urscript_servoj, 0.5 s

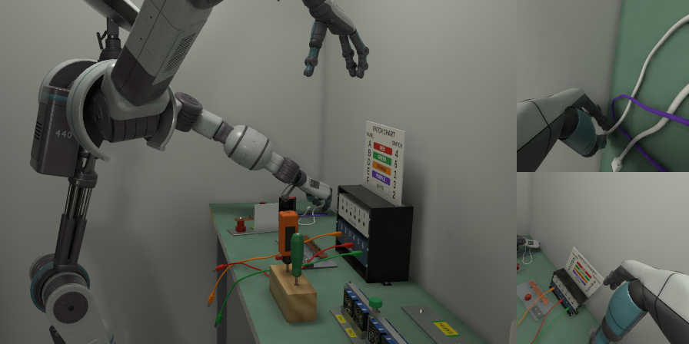R joints 19 122 22 123 108 -66 43, 500 -334 1456, 0 0 -100, 100 0 0, 119, tips 21 -14 152, 30 130 154, 6 130 155. L joints 96 34 -117 64 19 -25 38, 975 321 908, 51 51 -69, -74 67 -5, 0, tips 14 -50 151, 33 -70 155, 9 -54 87. Torso joints 544. Base. Camera -346 -1419 1470, 50 85 -19, 86 -50 2
servoj([0.3340, 2.1308, 0.3827, 2.1451, 1.8834, -1.1477, 0.7578]) # right
rq_move(0) # right
set_thumb([0.021, -0.014, 0.152]) # right
set_index([0.030, 0.130, 0.154]) # right
set_middle([0.006, 0.130, 0.155]) # right
servoj([1.6699, 0.5911, -2.0506, 1.1201, 0.3387, -0.4437, 0.6546]) # left
rq_move(255) # left
set_thumb([0.014, -0.050, 0.151]) # left
set_index([0.033, -0.070, 0.155]) # left
set_middle([0.009, -0.054, 0.087]) # left
set_torso([0.544])
set_base([0.000, 0.000, 0.0000])

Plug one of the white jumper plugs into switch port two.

servoj([1.7120, 0.6050, -2.0655, 1.1535, 0.3907, -0.4546, 0.6170]) # left
set_thumb([0.028, -0.058, 0.150]) # left
set_index([0.026, -0.062, 0.151]) # left
set_middle([0.009, -0.054, 0.079]) # left
